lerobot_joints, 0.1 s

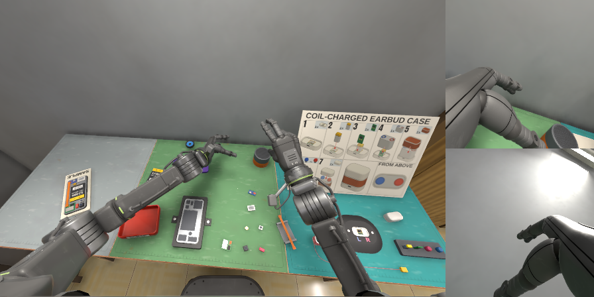R joints -12 23 -14 136 -16 -16 23, 472 -127 1070, 90 20 -39, 33 27 90, 79, tips 13 -7 104, 20 82 106, 5 86 105, -8 34 56, -17 33 51. L joints 31 27 -56 99 3 -33 115, 561 -25 932, 26 -86 -43, -95 -30 3, 79, tips 13 7 104, 20 -82 106, 5 -86 105, -8 -34 56, -18 -33 50. Torso joints 774. Base. Camera 129 0 1439, 64 0 -77, 0 -100 0
{"right_j1.pos": -11.7, "right_j2.pos": 23.0, "right_j3.pos": -14.0, "right_j4.pos": 135.8, "right_j5.pos": -16.2, "right_j6.pos": -15.7, "right_j7.pos": 23.5, "right_grip.pos": 98, "right_thumb_x.pos": 12.7, "right_thumb_y.pos": -7.1, "right_thumb_z.pos": 104.1, "right_index_x.pos": 19.5, "right_index_y.pos": 82.2, "right_index_z.pos": 106.4, "right_middle_x.pos": 5.2, "right_middle_y.pos": 86.0, "right_middle_z.pos": 105.3, "right_ring_x.pos": -8.2, "right_ring_y.pos": 33.6, "right_ring_z.pos": 55.9, "right_little_x.pos": -17.5, "right_little_y.pos": 32.7, "right_little_z.pos": 50.5, "left_j1.pos": 30.8, "left_j2.pos": 26.5, "left_j3.pos": -55.9, "left_j4.pos": 98.7, "left_j5.pos": 2.9, "left_j6.pos": -32.9, "left_j7.pos": 115.2, "left_grip.pos": 97, "left_thumb_x.pos": 12.6, "left_thumb_y.pos": 7.2, "left_thumb_z.pos": 104.3, "left_index_x.pos": 19.5, "left_index_y.pos": -82.2, "left_index_z.pos": 106.4, "left_middle_x.pos": 5.2, "left_middle_y.pos": -85.8, "left_middle_z.pos": 105.3, "left_ring_x.pos": -8.4, "left_ring_y.pos": -33.9, "left_ring_z.pos": 55.8, "left_little_x.pos": -17.9, "left_little_y.pos": -32.7, "left_little_z.pos": 49.8, "t1.pos": 773.8, "forward.pos": 0.0, "left.pos": 0.0, "turn_left.pos": 0.0}

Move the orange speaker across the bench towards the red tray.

{"right_j1.pos": -6.8, "right_j2.pos": 23.6, "right_j3.pos": -14.7, "right_j4.pos": 133.9, "right_j5.pos": 0.3, "right_j6.pos": -33.7, "right_j7.pos": 34.0, "right_grip.pos": 97, "right_thumb_x.pos": 12.7, "right_thumb_y.pos": -6.5, "right_thumb_z.pos": 104.5, "right_index_x.pos": 19.8, "right_index_y.pos": 85.7, "right_index_z.pos": 105.0, "right_middle_x.pos": 5.2, "right_middle_y.pos": 86.0, "right_middle_z.pos": 105.3, "right_ring_x.pos": -8.5, "right_ring_y.pos": 33.6, "right_ring_z.pos": 56.3, "right_little_x.pos": -17.3, "right_little_y.pos": 32.7, "right_little_z.pos": 50.6, "left_j1.pos": 34.9, "left_j2.pos": 23.5, "left_j3.pos": -60.7, "left_j4.pos": 90.9, "left_j5.pos": 6.2, "left_j6.pos": -27.5, "left_j7.pos": 111.3, "left_grip.pos": 97, "left_thumb_x.pos": 12.7, "left_thumb_y.pos": 6.5, "left_thumb_z.pos": 104.5, "left_index_x.pos": 19.8, "left_index_y.pos": -85.7, "left_index_z.pos": 105.0, "left_middle_x.pos": 5.2, "left_middle_y.pos": -85.9, "left_middle_z.pos": 105.2, "left_ring_x.pos": -8.4, "left_ring_y.pos": -34.0, "left_ring_z.pos": 56.0, "left_little_x.pos": -17.1, "left_little_y.pos": -32.4, "left_little_z.pos": 49.4, "t1.pos": 773.8, "forward.pos": 0.0, "left.pos": 0.1, "turn_left.pos": 0.0}
